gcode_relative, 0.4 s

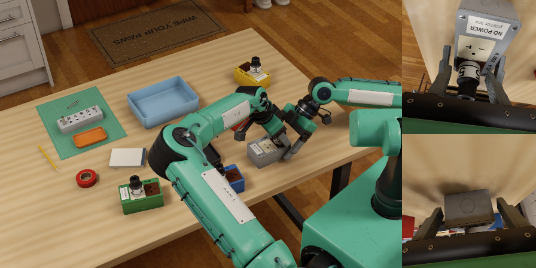R 540 -214 24, 16 67 -72, -97 23 0, 95. L 534 -212 70, -12 -48 -87, 97 -23 0, 59. Base. Camera -294 754 1242, 57 -46 -67, -66 -75 -5

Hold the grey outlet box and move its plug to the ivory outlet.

T1 G91 G1 X0.0 Y-0.1 Z-0.1 A0.5 B-0.3 C0.0 S54.8
T2 G91 G1 X0.2 Y-0.6 Z-0.4 A0.0 B0.0 C0.0 S19.5
